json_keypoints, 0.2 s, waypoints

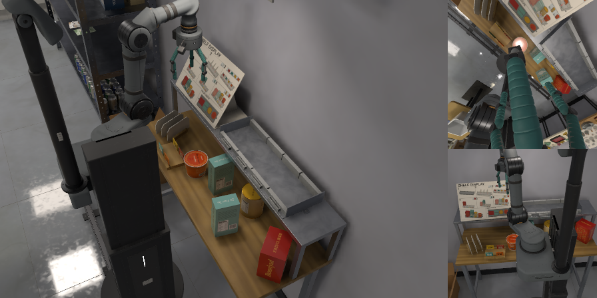R 188 -387 581, 0 0 -100, -2 -100 0, 116. Base. Camera -1129 198 1512, 63 -37 -68, -47 -88 4
{"arm": {"points": [188.1, -387.7, 700.8, 189.8, -319.3, 580.9, 186.9, -455.6, 580.7]}, "base": [0.0, 0.0, 0.000]}

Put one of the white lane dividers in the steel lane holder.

{"arm": {"points": [211.1, -388.1, 666.8, 216.2, -339.9, 546.9, 206.6, -435.8, 546.7]}}
